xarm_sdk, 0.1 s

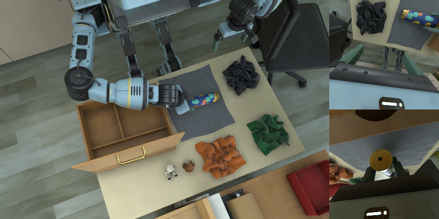R 523 23 851, 0 51 -86, -100 0 0, 45. L 402 219 1035, 0 0 -100, 0 -100 0, 110. Base. Camera 902 -242 2017, -31 13 -94, 35 94 1
right.set_servo_cartesian([523.1, 23.3, 851.1, -179.9, 30.8, -90.1])
right.set_gripper_position(350)
left.set_servo_cartesian([402.4, 219.0, 1035.2, 180.0, 0.0, 0.1])
left.set_gripper_position(850)
base.move(0.0, 0.0, 0.0)

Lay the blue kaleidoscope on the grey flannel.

right.set_servo_cartesian([523.6, 20.2, 841.2, -180.0, 30.1, -90.1])
right.set_gripper_position(301)
base.move(0.1, 0.0, 0.0)
